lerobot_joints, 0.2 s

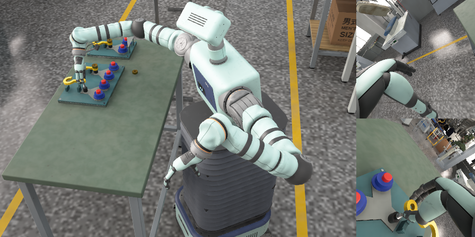R joints 52 81 -37 65 149 -90 -46, 536 -471 895, 1 1 -100, 46 89 1, 22, tips 13 21 104, 18 55 105, 3 56 106. L joints -10 89 56 119 125 -107 61, 392 426 1088, 0 0 -100, -100 0 0, 81, tips 13 10 103, 18 -89 104, 3 -89 105. Torso joints 185. Base. Camera 679 1156 2022, -27 -70 -66, -93 37 -2
{"right_j1.pos": 51.8, "right_j2.pos": 80.9, "right_j3.pos": -37.2, "right_j4.pos": 64.9, "right_j5.pos": 148.6, "right_j6.pos": -89.9, "right_j7.pos": -46.1, "right_grip.pos": 27, "right_thumb_x.pos": 13.0, "right_thumb_y.pos": 20.8, "right_thumb_z.pos": 104.3, "right_index_x.pos": 18.3, "right_index_y.pos": 54.5, "right_index_z.pos": 105.0, "right_middle_x.pos": 3.5, "right_middle_y.pos": 55.7, "right_middle_z.pos": 105.6, "left_j1.pos": -9.6, "left_j2.pos": 89.0, "left_j3.pos": 56.4, "left_j4.pos": 119.3, "left_j5.pos": 125.0, "left_j6.pos": -106.8, "left_j7.pos": 60.6, "left_grip.pos": 100, "left_thumb_x.pos": 12.7, "left_thumb_y.pos": 10.3, "left_thumb_z.pos": 103.3, "left_index_x.pos": 17.8, "left_index_y.pos": -89.0, "left_index_z.pos": 104.3, "left_middle_x.pos": 3.5, "left_middle_y.pos": -89.5, "left_middle_z.pos": 105.3, "t1.pos": 185.3, "forward.pos": 0.0, "left.pos": 0.0, "turn_left.pos": 0.0}

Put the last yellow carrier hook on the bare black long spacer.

{"right_j1.pos": 52.2, "right_j2.pos": 79.0, "right_j3.pos": -37.3, "right_j4.pos": 60.4, "right_j5.pos": 149.2, "right_j6.pos": -93.5, "right_j7.pos": -49.4, "right_grip.pos": 8, "right_thumb_x.pos": 13.9, "right_thumb_y.pos": 34.2, "right_thumb_z.pos": 100.9, "right_index_x.pos": 17.4, "right_index_y.pos": 46.6, "right_index_z.pos": 103.4, "right_middle_x.pos": 3.1, "right_middle_y.pos": 49.9, "right_middle_z.pos": 103.7, "left_j1.pos": -9.7, "left_j2.pos": 89.0, "left_j3.pos": 56.5, "left_j4.pos": 119.3, "left_j5.pos": 125.0, "left_j6.pos": -106.9, "left_j7.pos": 60.7, "left_grip.pos": 100, "left_thumb_x.pos": 12.7, "left_thumb_y.pos": 10.3, "left_thumb_z.pos": 103.3, "left_index_x.pos": 17.8, "left_index_y.pos": -89.0, "left_index_z.pos": 104.3, "left_middle_x.pos": 3.5, "left_middle_y.pos": -89.5, "left_middle_z.pos": 105.3, "t1.pos": 185.4, "forward.pos": 0.1, "left.pos": 0.1, "turn_left.pos": 0.0}
